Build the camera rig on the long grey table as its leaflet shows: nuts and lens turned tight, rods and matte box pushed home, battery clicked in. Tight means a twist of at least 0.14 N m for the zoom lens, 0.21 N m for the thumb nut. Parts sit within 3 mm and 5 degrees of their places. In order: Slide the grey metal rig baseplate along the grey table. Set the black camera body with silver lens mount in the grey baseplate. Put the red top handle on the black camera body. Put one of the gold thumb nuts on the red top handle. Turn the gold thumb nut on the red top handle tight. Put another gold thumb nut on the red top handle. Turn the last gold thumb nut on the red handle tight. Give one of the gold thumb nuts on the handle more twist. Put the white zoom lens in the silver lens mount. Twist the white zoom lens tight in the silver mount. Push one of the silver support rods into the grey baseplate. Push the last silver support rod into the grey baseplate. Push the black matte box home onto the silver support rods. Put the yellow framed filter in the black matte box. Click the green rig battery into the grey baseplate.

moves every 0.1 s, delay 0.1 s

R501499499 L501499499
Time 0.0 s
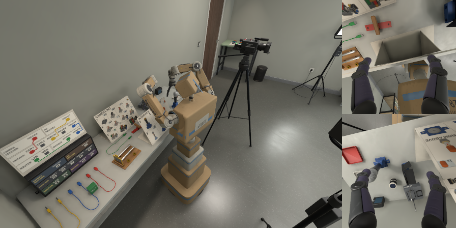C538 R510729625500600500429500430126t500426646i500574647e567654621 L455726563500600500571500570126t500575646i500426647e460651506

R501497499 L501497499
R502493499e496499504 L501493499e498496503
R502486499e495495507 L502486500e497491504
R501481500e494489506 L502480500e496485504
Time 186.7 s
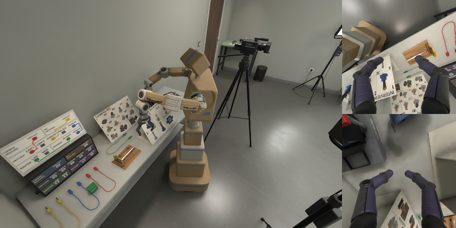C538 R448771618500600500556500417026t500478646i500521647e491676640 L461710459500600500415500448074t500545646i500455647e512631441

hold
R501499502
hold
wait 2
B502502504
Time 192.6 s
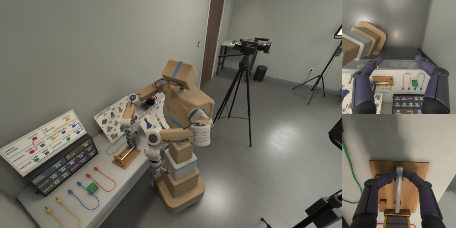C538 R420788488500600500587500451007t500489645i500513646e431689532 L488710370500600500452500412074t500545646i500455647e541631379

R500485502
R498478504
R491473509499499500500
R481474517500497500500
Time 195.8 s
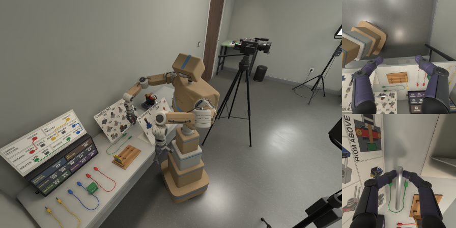C538 R413771557500600499586500449007t500489645i500513646e448676591 L494709408500600500442500418074t500545646i500455647e547631410

B469481484
B483489491
B492494496
B489491494
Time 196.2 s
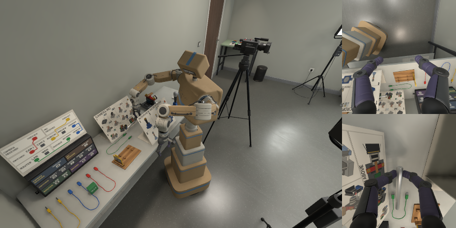C538 R420771570500600499584500446007t500489645i500513646e457677601 L496709418500600500440500420074t500545646i500455647e549631419

B480483489
B470475483
B462468479
B456464476
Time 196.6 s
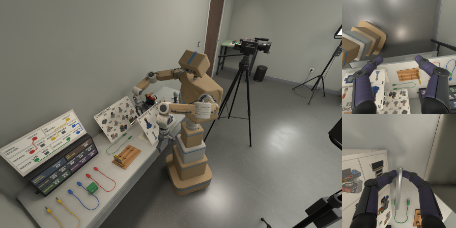C538 R429771589500600500582500443007t500489645i500513646e467676621 L498710433500600500436500423074t500545646i500455647e552631432

B455463475
B455463475
B459467477
B466472481
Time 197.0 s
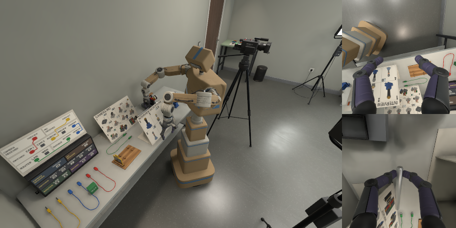C538 R445771617500600499578500437007t500489645i500513646e484676645 L503709457500600500431500427074t500545646i500455647e556631452

B475480486
B487489493
hold
hold
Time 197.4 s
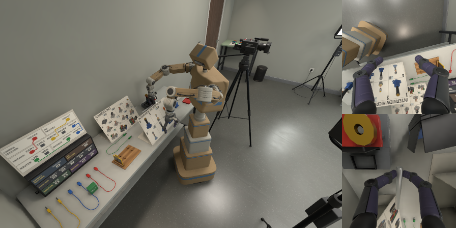C538 R451771627500600499576500435007t500489645i500513646e492677653 L505709466500600500429500429074t500545646i500455647e558631460

hold
hold
hold
hold
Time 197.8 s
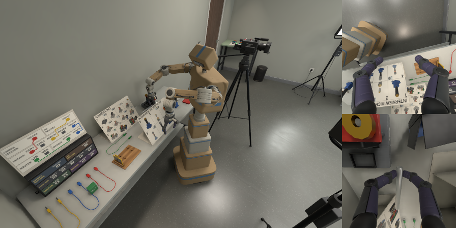C538 R451771627500600500576500435007t500489645i500513646e492676654 L505710466500600500429500429074t500545646i500455647e558631459

hold
hold
hold
hold
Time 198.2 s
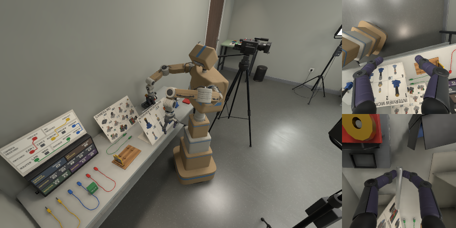C538 R451771627500600500576500435007t500489645i500513646e491676654 L505710465500600500429500429074t500545646i500455647e558631459

R506491505
R511483510
R519472519499500501500
R526465526e507475545
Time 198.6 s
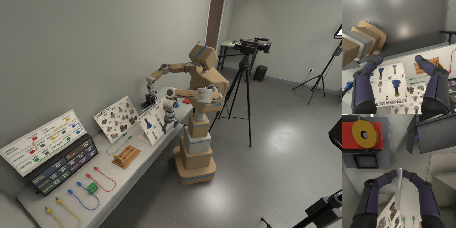C538 R454765630499600500576500435007t500489645i500513646e492672663 L505710465500600500429500429074t500545646i500455647e558631459

R531462533499499500500e513470548
R533465538499498500500e518470548
R534473544499497500500e524476550
R533480549499496500500e529485550
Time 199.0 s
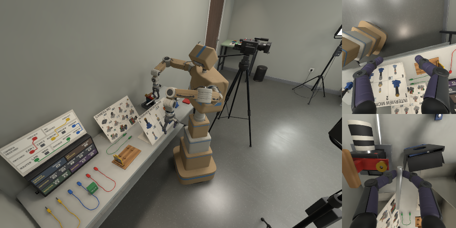C538 R467752645497600498578501437007t500489645i500513646e500660685 L505709466500600500429500429074t500545646i500455647e558631459

R530490552499496499500e532496547
R528495556499497499500e536502545
R525498558
R522498558499502500500
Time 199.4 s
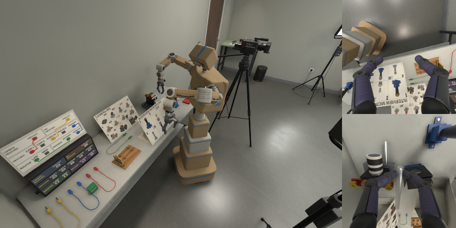C538 R478749667497600497580500440007t500489645i500513646e516660704 L505709466500600500429500429074t500545646i500455647e558631459

R518501558499506500500
R514505557500509500500t500530482i500454464
R508514554500512500500
R502524551499514500500
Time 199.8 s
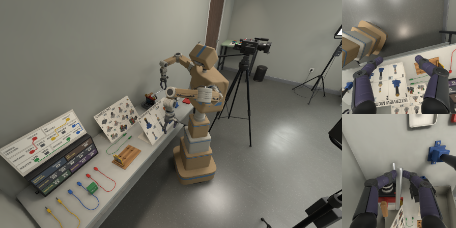C538 R484752690497600495573499431007t500489645i500513646e531666715 L505709466500600500429500429074t500545646i500455647e558631459

R497534543499514500500
R492542536500512501500
R487548526
R483550516501500502500
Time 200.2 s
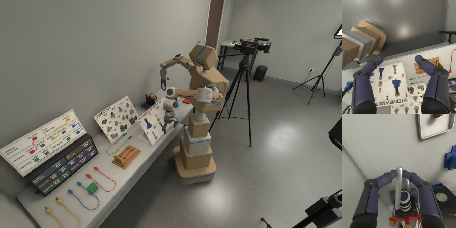C538 R480769706497600494561497421007t500489645i500512646e529670714 L505709466500600500429500429074t500545646i500455647e558631459

R480548503501491502500
R478543492501484502500
R481531487501483502500
R487518487501487503500
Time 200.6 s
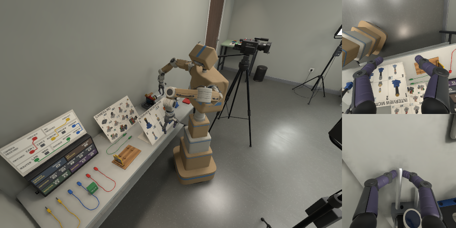C538 R472787706497600494574499432007t500489645i500512646e516679704 L505709466500600500429500429074t500545646i500455647e558631459

R494507492500493502500
R499501496500497501500
hold
hold
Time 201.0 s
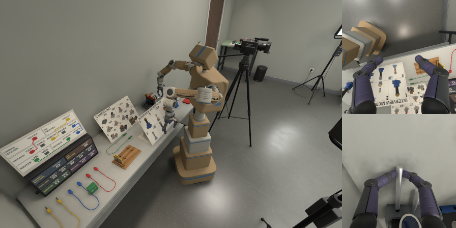C538 R470789704496600494578500438007t500489645i500512646e514681702 L505709466500600500429500429074t500545646i500455647e558631459

hold
hold
R501498498
hold
hold
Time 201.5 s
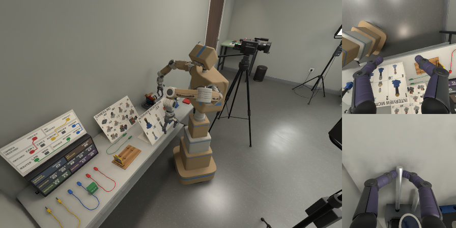C538 R470789704495600494578500437007t500489645i500512646e514680702 L505709466500600500429500429074t500545646i500455647e558631459

hold
R500497498
R499497496500500501500
R498498495
R498498495
R498498494
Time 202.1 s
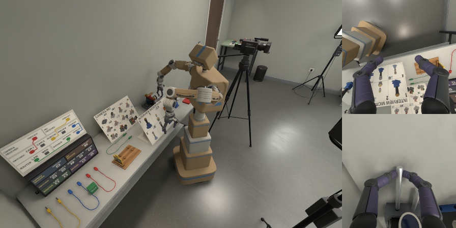C538 R469789702495600495578501437007t500489645i500512646e514681702 L505709466500600500429500429074t500545646i500455647e558631459

R497498495
R497498495
R498498496
R499498496
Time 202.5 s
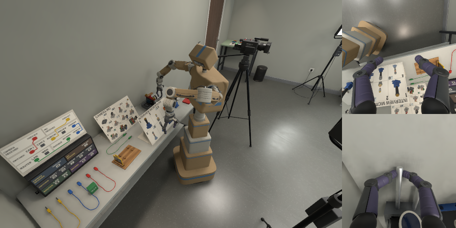C538 R468789701495600494578501437007t500489645i500512646e513681701 L505709466500600500429500429074t500545646i500455647e558631459

hold
hold
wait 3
R502498500
hold
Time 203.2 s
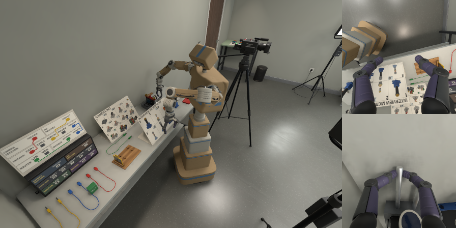C538 R467789700495600494578501437007t500489645i500512646e513681700 L505709466500600500429500429074t500545646i500455647e558631459

hold
hold
R497498494
R491498487
R485498479
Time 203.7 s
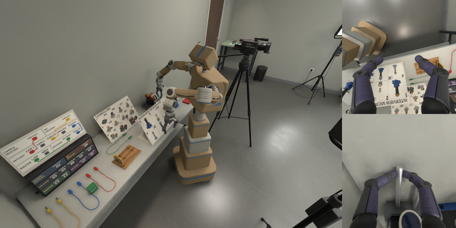C538 R466789699495600494578501438007t500489645i500512646e511681699 L505709466500600500429500429074t500545646i500455647e558631459

R482498476
R484498477
R487497481
R493498488
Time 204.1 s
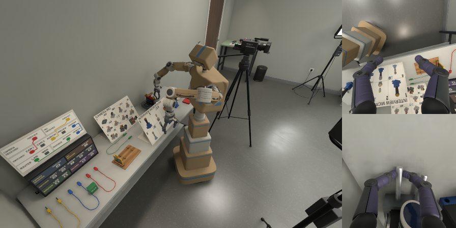C538 R459789690495600494578500438007t500489645i500512646e506683692 L505710466500600500429500429074t500545646i500455647e558631459

R496498493
hold
R499497497
hold
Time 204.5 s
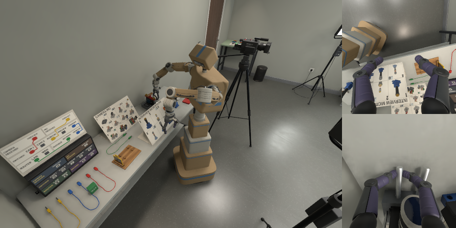C538 R457789688495600495578500437007t500489645i500512646e505683690 L505709466500600500429500429074t500545646i500455647e558631459

hold
R501498499
hold
R501498499500500500500
hold
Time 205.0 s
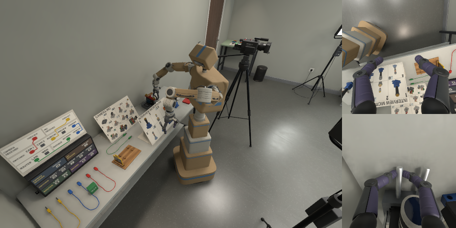C538 R457789688495600495578501437007t500489645i500512646e505683690 L505709466500600500429500429074t500545646i500455647e558631459

R502498499
hold
R501498500500500501500
hold
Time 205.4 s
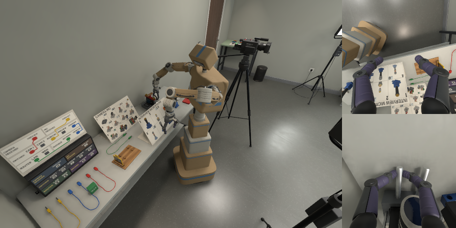C538 R458789688495600495578500437007t500489645i500512646e505683690 L505709466500600500429500429074t500545646i500455647e558631459

Rt500523488i500464477
Rt500507497i500488495
Rt500499500i500501500
Rt500497500i500503500
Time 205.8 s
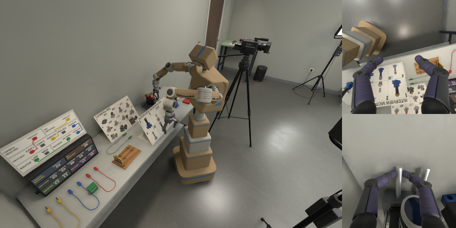C538 R457789688495600495578501437009t500487646i500513646e505683690 L505709466500600500429500429074t500545646i500455647e558631459

Rt500495500i500505500
Rt500494500i500505500
hold
Rt500498500i500502500
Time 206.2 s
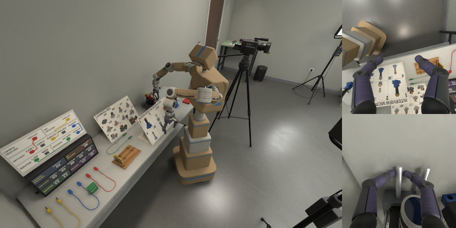C538 R457789688495600495578501437020t500481646i500518647e505683690 L505709466500600500429500429074t500545646i500455647e558631459

R502497499
R501492498
R501485498t500493500i500507500
R501477498t500481500i500519500
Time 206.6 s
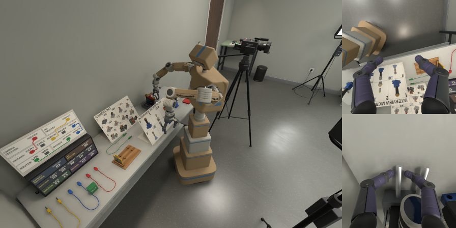C538 R457788688495600495578501437023t500480646i500520647e505681692 L505709466500600500429500429074t500545646i500455647e558631459

R503473498t500470500i500530500
R504473497500499499500t500464500i500537500
R505477495500498499500t500470500i500532500
R506481493500497499500t500481499i500521499
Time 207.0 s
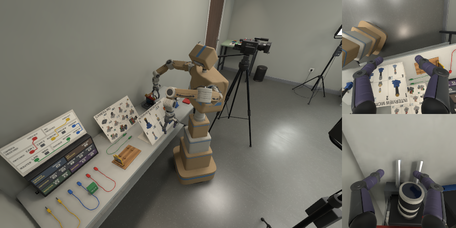C538 R458778687495600495578501438090t500445647i500552648e507675695 L505709466500600500429500429074t500545646i500455647e558631459

R506482490t500491499
R507484489500498500500i500503499
R507485488501498500500
R508486487501498499500t500501500
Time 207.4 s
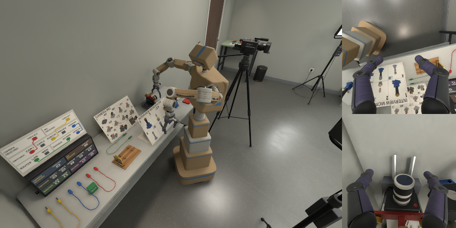C538 R460771683495600495580501441118t500432646i500567647e509671698 L505709466500600500429500429074t500545646i500455647e558631459

R508486486t500501500
R508487486500499499500
R508487486500498500500
R509488485
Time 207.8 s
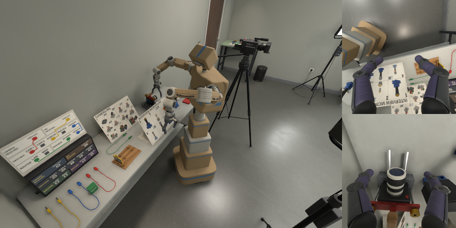C538 R463766677496600496582501442118t500433646i500567647e509668699 L505709466500600500429500429074t500545646i500455647e558631459

R509488485500498499500
R509489485
R509490485500498499500
R510490484
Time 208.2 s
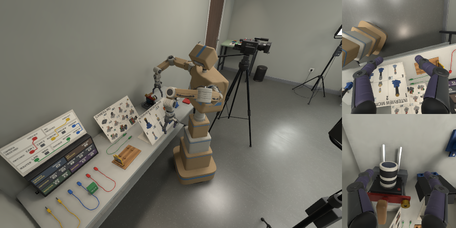C538 R466762671497600496583501444118t500433646i500567647e509667699 L505709466500600500429500429074t500545646i500455647e558631459

R510491484501498500500
R511492484e495493493
R510493484500499499500e494493492
R510493483500499499500e494497492
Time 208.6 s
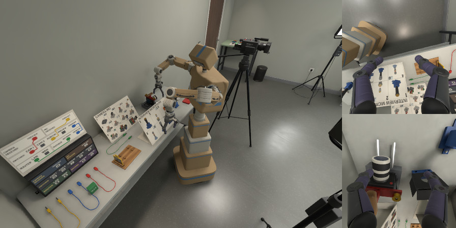C538 R470759665497600497584501446118t500433646i500567647e508664697 L505709466500600500429500429074t500545646i500455647e558631459

R511494484500498499500e495500493
R510494483500498500500e495498494
R510494483500498499500
R510495483501498499500
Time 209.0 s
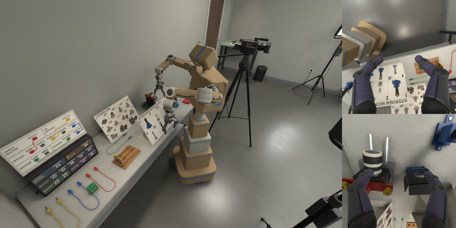C538 R473757658497600498585501448118t500433646i500567647e507663695 L505709466500600500429500429074t500545646i500455647e558631459

R510496483
R510497483500498500500
R510498483500498500500
R510499483500498499500
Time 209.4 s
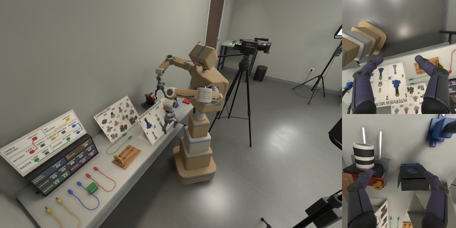C538 R477756651498600498587501450118t500433646i500567647e504663692 L505710466500600500429500429074t500545646i500455647e558631459

R509500483500498499500
R509501483500498499500
R509502483501497500500
R509504483501497500500
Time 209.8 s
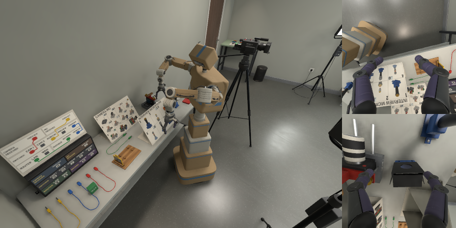C538 R480757644499600499588500453118t500433646i500567647e501664687 L505709466500600500429500429074t500545646i500455647e558631459

R508507484500497500500
R506515488500497499500
R504523493500497499500
R503531497
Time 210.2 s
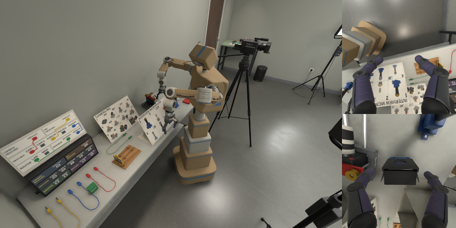C538 R482762638500600500590500457118t500433646i500567647e498667682 L505710466500600500429500429074t500545646i500455647e558631459

R502531500e496517491
R502523501500500501500
R501512501
R501504500
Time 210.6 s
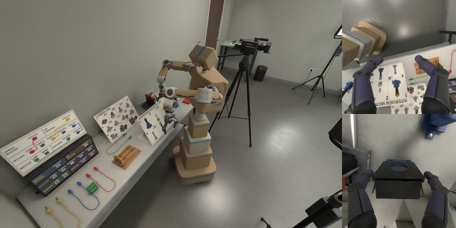C538 R483773637500600500591500458118t500433646i500567647e497673679 L505710466500600500429500429074t500545646i500455647e558632459

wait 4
R501499501
hold
hold
R501499501t500501500i500499500
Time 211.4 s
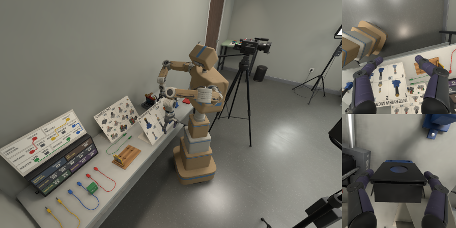C538 R483774637500600500591500458117t500433646i500567647e497673679 L505710466500600500429500429074t500545646i500455647e558632459

Rt500512500i500488500
Ri500488500
Rt500510500i500488500
Rt500506500i500495500
Rt500501502i500488501
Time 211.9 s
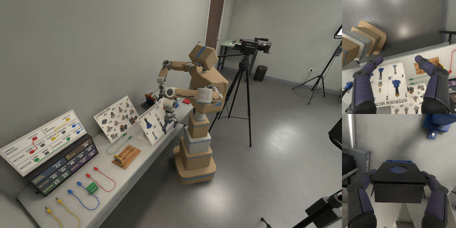C538 R483774637500600500591500458097t500443646i500557646e497673679 L505710466500600500429500429074t500545646i500455647e558632459

Rt500517502i500465498
Rt500533499i500445490
Rt500538497i500444487
R500496501t500541494i500442484
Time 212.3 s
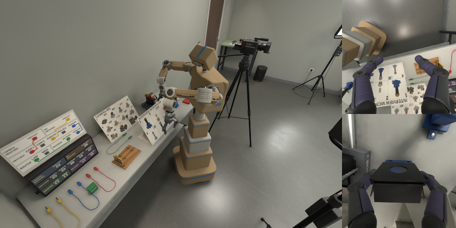C538 R483774637500600500591500458093t500444647i500553647e497673679 L505710466500600500429500429074t500545646i500455647e558632459

R501492501500501500500
R502485503500508500500i500441484
R505478506500518500500t500539495
R509475514500532500500
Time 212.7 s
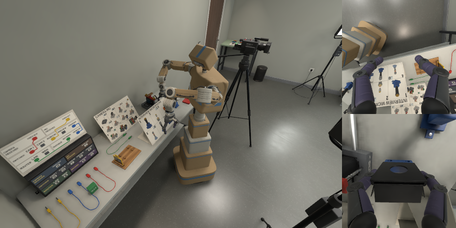C538 R483769639500600500585500447093t500444646i500554647e498671682 L505710466500600500429500429074t500545646i500455647e558632459

R512477523500544500500
R515482533500551500500
R515485539500555500500e523495535
R512489540500555500500e525496533
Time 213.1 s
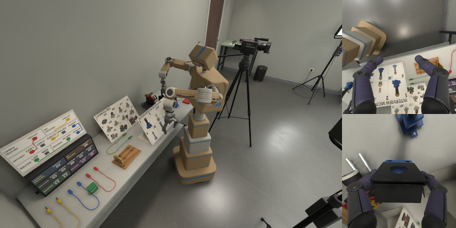C538 R488761651499600500532500405093t500444646i500554647e506668695 L505709466500600500429500429074t500545646i500455647e558631459

R507492538500554499500e524497528
R503495536500554499500e523499523
R499496534500554500500
R496497534501555500500
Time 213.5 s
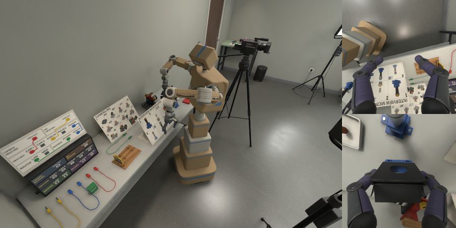C538 R490759666500600500456500410093t500444646i500554647e517668706 L505709466500600500429500429074t500545646i500455647e558631459

R494499533500554500500
R490501531500553500500
R485502531501554500500
R479505529501553500500
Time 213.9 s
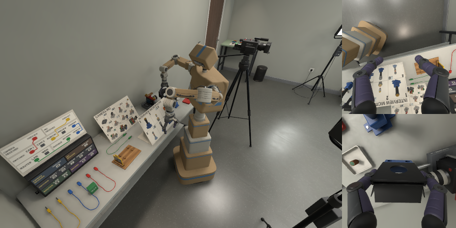C538 R485761679501600500406501466093t500444646i500554647e522669710 L505709466500600500429500429074t500545646i500455647e558631459

R473508527501554501500e490502494
R470514523501553501500
R470518516501550501500
R476519509501542501500
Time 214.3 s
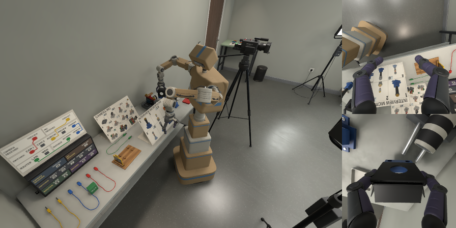C538 R473767689501600500408501540093t500444646i500554647e517672706 L505709466500600500429500429074t500545646i500455647e558632460

R484515503501528501500
R493508500501515501500
R499502498
hold
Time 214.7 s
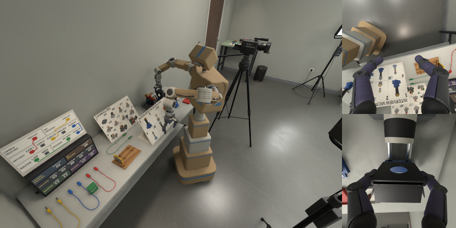C538 R469772690501600500423501564093t500444646i500554647e514675703 L505709466500600500429500429074t500545646i500455647e558632459

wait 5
R501497499
hold
hold
hold
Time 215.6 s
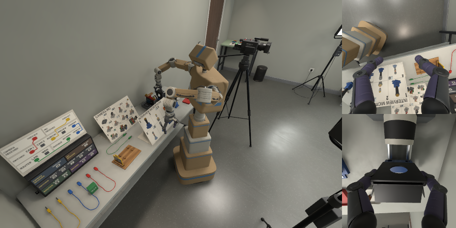C538 R469772690500600500422500563093t500444646i500554647e514675703 L505709466500600500429500429074t500545646i500455647e558632459

R501498499
R500498497
R499497495500500501500
R498497495
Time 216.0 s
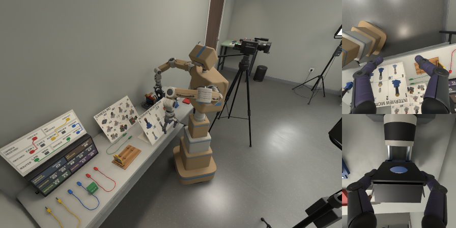C538 R468772689500600500422500563093t500444646i500554647e513675702 L505709466500600500429500429074t500545646i500455647e558632459

R498497495
R498497495
R498497495
R497497495
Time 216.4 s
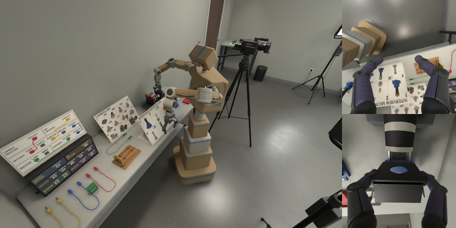C538 R466771687500600500422500563093t500444646i500554647e512675701 L505709466500600500429500429074t500545646i500455647e558632459

R497497494
R498497495
R498497495
R498497495
